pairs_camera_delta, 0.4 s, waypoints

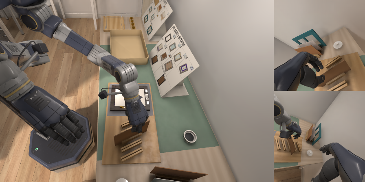R -212 91 429, -8 61 79, 89 40 -22, 96, tips 15 -12 123, 21 106 124, 4 106 125, -13 107 122, -28 104 102. L -18 150 644, -8 60 79, -45 -73 51, 15, tips 15 -32 124, 24 -62 125, 6 -62 125, -10 -40 66, -22 -39 60. Base. Camera 765, 8 -61 -79

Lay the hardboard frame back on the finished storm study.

R: position x=+0 y=+0 z=+0 | L: position x=-2 y=+17 z=+24 rotation rx=+0.1 ry=+0.0 rz=+0.0 grip=+1 thumb thumb_x=+0 thumb_y=+1 thumb_z=-1 index index_x=+0 index_y=+0 index_z=+0 middle middle_x=+0 middle_y=+0 middle_z=-1 ring ring_x=+0 ring_y=+0 ring_z=+0 little little_x=+0 little_y=+0 little_z=+0 | base forward=+0 left=+0 turn_left=+0.0
